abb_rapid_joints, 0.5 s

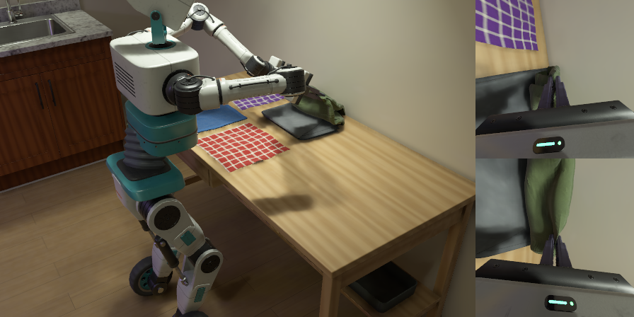R joints 93 23 -111 89 29 -57 5, 697 -85 946, 85 3 -53, 53 1 85, 6. L joints 105 10 -130 86 -138 63 20, 693 111 946, 83 19 -52, 53 1 85, 6. Torso joints 350. Base. Camera -517 -1447 1771, 44 73 -53, 85 -53 -2
T_ROB_R: MoveAbsJ [93.4,22.5,-111.4,89.4,29.3,-57.5,5.3], vmax, fine, tool0;
T_ROB_R: g_MoveTo 6.1;
T_ROB_L: MoveAbsJ [105.4,9.7,-130.1,86.0,-137.5,63.1,19.6], vmax, fine, tool0;
T_ROB_L: g_MoveTo 5.9;
Set_torso [349.9];
Set_base [0.0,0.0,0.0];

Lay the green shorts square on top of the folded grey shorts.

T_ROB_R: MoveAbsJ [90.4,24.0,-112.1,94.5,23.9,-61.0,9.8], vmax, fine, tool0;
T_ROB_R: g_MoveTo 5.2;
T_ROB_L: MoveAbsJ [103.5,10.1,-131.2,91.0,-141.5,66.9,25.1], vmax, fine, tool0;
T_ROB_L: g_MoveTo 7.3;
Set_base [-0.1,0.0,0.0];
